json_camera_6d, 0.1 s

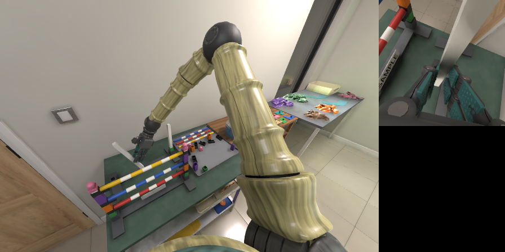R -300 186 736, -44 87 21, -59 -46 66, 19. Base. Camera 745, 0 -82 -57
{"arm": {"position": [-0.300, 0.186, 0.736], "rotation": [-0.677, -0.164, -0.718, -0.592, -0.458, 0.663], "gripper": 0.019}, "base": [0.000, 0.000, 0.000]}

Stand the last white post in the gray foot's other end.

{"arm": {"position": [-0.351, 0.190, 0.718], "rotation": [-0.614, -0.271, -0.741, -0.592, -0.463, 0.660], "gripper": 0.009}, "base": [0.000, 0.000, 0.000]}
